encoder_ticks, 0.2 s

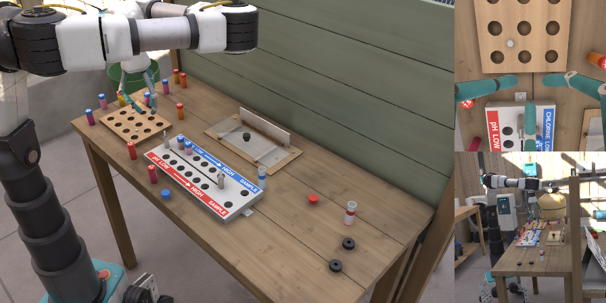R joints 82 59 -94 126 -103 85 -52, 364 -192 116, 5 -4 -100, 50 -86 6, 36, tips 0 -24 200, 21 12 199, -21 12 200. Torso joints 450. Base. Camera -569 -774 814, 73 25 -64, 30 -95 -4
2986,2715,978,3480,871,3016,1457,36,0,-24,200,21,12,199,-21,12,200,450,0,0,2048

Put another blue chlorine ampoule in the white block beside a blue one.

2991,2589,981,3405,888,3021,1507,35,0,-24,200,21,11,199,-21,13,200,450,0,0,2048
